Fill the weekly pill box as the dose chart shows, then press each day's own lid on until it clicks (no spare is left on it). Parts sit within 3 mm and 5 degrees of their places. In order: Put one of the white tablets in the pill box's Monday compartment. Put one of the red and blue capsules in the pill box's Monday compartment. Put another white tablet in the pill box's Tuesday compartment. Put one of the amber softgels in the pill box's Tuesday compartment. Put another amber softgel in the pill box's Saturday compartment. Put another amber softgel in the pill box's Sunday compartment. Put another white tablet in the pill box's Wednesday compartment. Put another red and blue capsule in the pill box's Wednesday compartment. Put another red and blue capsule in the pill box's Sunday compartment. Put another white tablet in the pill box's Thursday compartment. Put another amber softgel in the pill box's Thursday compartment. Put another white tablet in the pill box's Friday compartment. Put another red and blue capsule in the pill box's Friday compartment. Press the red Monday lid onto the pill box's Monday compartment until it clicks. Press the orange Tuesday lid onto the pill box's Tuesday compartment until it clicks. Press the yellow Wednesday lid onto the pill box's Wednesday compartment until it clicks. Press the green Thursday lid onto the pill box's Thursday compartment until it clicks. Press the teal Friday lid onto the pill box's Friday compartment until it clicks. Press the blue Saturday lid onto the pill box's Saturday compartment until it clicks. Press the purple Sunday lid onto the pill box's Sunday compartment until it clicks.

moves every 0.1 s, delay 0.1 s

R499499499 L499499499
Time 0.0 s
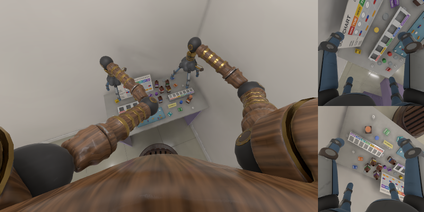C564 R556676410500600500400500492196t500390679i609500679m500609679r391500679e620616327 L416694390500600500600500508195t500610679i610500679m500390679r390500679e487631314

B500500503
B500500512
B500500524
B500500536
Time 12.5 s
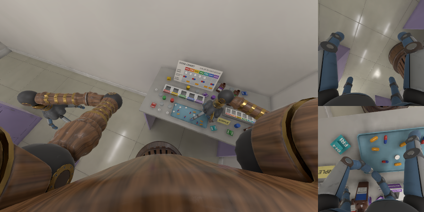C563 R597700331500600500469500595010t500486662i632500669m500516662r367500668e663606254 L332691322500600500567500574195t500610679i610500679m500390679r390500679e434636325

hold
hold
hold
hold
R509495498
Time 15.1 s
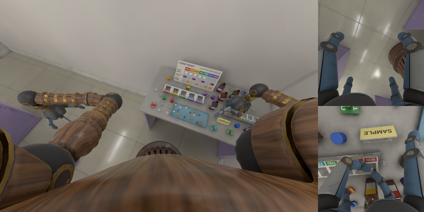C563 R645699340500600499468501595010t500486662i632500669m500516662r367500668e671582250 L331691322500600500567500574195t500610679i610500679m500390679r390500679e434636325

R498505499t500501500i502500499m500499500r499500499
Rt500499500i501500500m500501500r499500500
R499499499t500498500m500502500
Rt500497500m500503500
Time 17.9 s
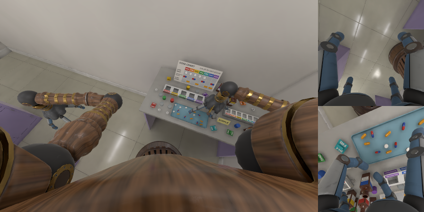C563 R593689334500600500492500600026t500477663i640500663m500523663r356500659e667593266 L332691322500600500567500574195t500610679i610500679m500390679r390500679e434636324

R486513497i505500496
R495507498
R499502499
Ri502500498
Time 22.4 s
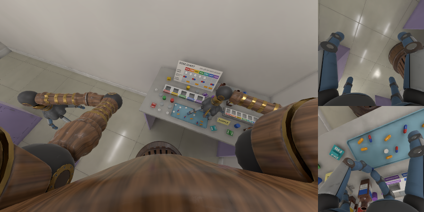C563 R594694332500600500493501600002t500490663i631500669m500512663r362500665e666597265 L332692322500600500567500574195t500610679i610500679m500390679r390500679e434636324

R545479497500495500500
R546480499500495500500
R547485501500495500500
R548497504500494500500e504479485
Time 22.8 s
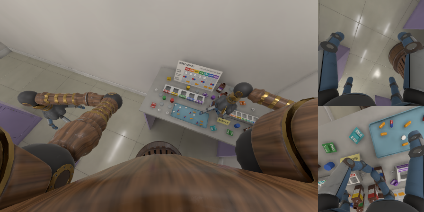C563 R615686332500600500486500599002t500490663i631500669m500512663r362500665e671582253 L331692322500600500567500574195t500610679i610500679m500390679r390500679e434636325

R547510506500493500500e502488493
R545518509500493499500e501497499
R542522512500493499500e499506506
R536524516501493500500e499508511
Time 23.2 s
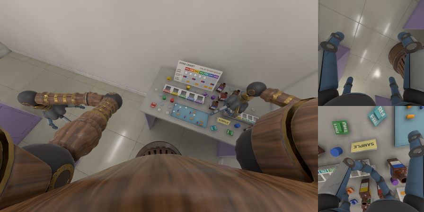C563 R635691336500600499475501597002t500490663i631500669m500512663r362500665e672576248 L331691322500600500567500574195t500610679i610500679m500390679r390500679e434636325

R529524518501493500500e498512516
R518520513500495499500e498512515
R508514507m501498499e498509511
R502507502501499499500t500501500m500499500
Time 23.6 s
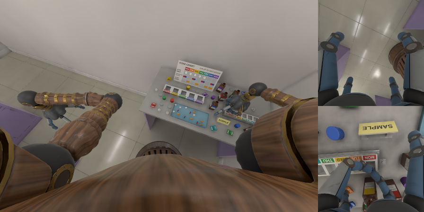C563 R646701342499600499467501594002t500490663i631500669m500512663r362500665e671580253 L331691322500600500567500574195t500610679i610500679m500390679r390500679e434636324

Rt500499500m500501500
Rt500498500m500502500
R499499499t500497500m500503500
Rt500493500i507500495m500506500r496500497
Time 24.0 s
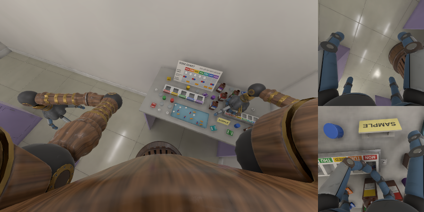C563 R647702343500600500466500594004t500489663i631500669m500513663r362500665e671582254 L331691322500600500567500574195t500610679i610500679m500390679r390500679e434636324

Ri511500492m500504500r494500495
Ri511500492
Ri508500494r495500495
Rr497500497
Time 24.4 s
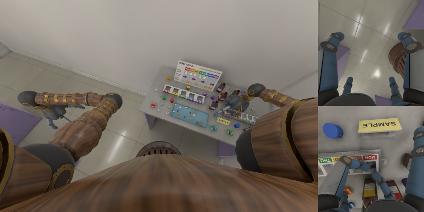C563 R647702343500600500466500594015t500483663i642500661m500517663r357500661e671582254 L331691322500600500567500574195t500610679i610500679m500390679r390500679e434636324

Ri502500498r497500497
Ri501500499r495500496
Ri501500499
R499497499t500497500i503500497m500503500
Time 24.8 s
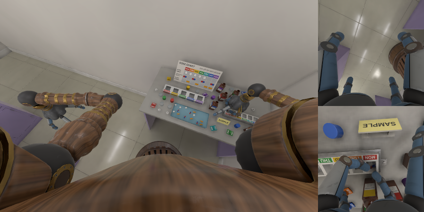C563 R647702343500600500466500594015t500483663i644500660m500517663r356500660e671582254 L331691322500600500567500574195t500610679i610500679m500390679r390500679e434636324

R496490499500498500500t500495500m500506500r499500499
R491481498500495500500m500505500
R483470497500490500500
R475462496500485500500t500499500
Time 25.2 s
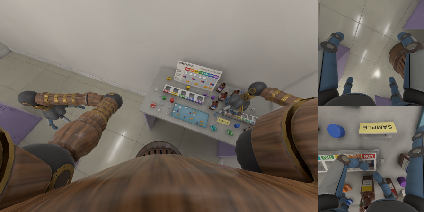C563 R644697343500600500461500592025t500478663i643500660m500522663r354500658e671579254 L331691322500600500567500574195t500610679i610500679m500390679r390500679e434636324

R470459495500481500500i504500496e503469508
R465462494500477500500
R457475494499472500500
R450489493499468501500
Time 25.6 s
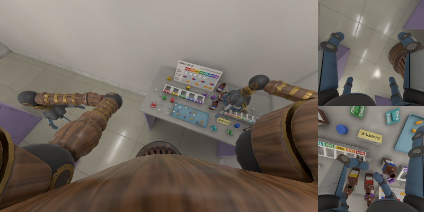C563 R630680341501600500434500575026t500477663i643500660m500522663r354500658e673567255 L331691322500600500567500574195t500610679i610500679m500390679r390500679e434636324

R447501493500466501500
R448506492500466500500e496501535
R447510492499467500500e495504540
R448512493499467501500e491508544
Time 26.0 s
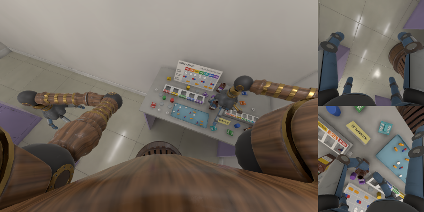C563 R608681338501600500406501533026t500477663i643500660m500523663r354500658e672565267 L331691322500600500567500574195t500610679i610500679m500390679r390500679e434636324

R449515492500467501500
R449516492500468501500
R452516492500470500500
R458517493500473500500
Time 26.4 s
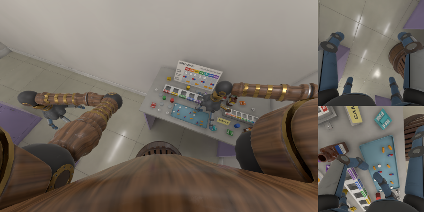C563 R586688335500600500401500483026t500477663i643500660m500523663r354500658e667570286 L332691322500600500567500574195t500610679i610500679m500390679r390500679e434636324

R471516495500482501500
R485513497500491501500
R494507498
R499502498500499500500
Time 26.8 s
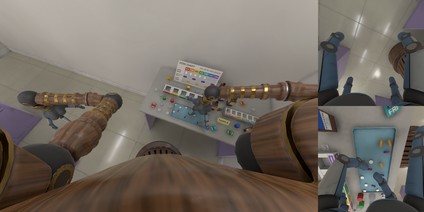C563 R575695333500600500408500460026t500477663i643500660m500523663r354500658e661576299 L332692321500600500567500574195t500610679i610500679m500390679r390500679e434636324

hold
hold
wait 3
R500499500
hold
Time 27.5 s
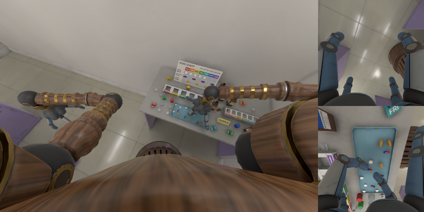C563 R575695333500600499408500460026t500477663i643500660m500523663r354500658e661577299 L332691322500600500567500574195t500610679i610500679m500390679r390500679e434636324

hold
hold
R500509499
R501519499
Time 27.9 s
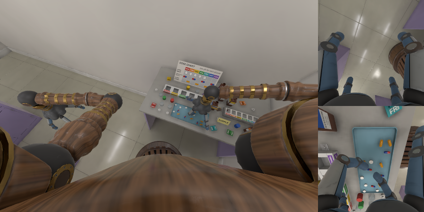C563 R575695333500600500408500460026t500477663i643500660m500523663r354500658e661576299 L332691322500600500567500574195t500610679i610500679m500390679r390500679e434636324

R500525500
R500525499
R500520499
R500512499
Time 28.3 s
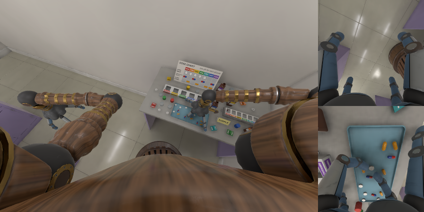C563 R575706333500600499408500460026t500477663i643500660m500523663r354500658e659583299 L332691322500600500567500574195t500610679i610500679m500390679r390500679e434636324

hold
R499500499
Rt500504500i503500498m500496500
hold
Rt500504500m500496500
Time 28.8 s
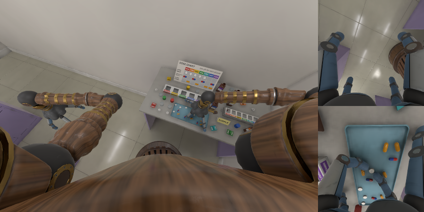C563 R575708334500600499408500460024t500478662i644500660m500522662r354500658e659586300 L332691322500600500567500574195t500610679i610500679m500390679r390500679e434636324

Rt500504500m500496500
Rt500504501m500496501
Rt500504501m500496501
Rt500504500m500495500
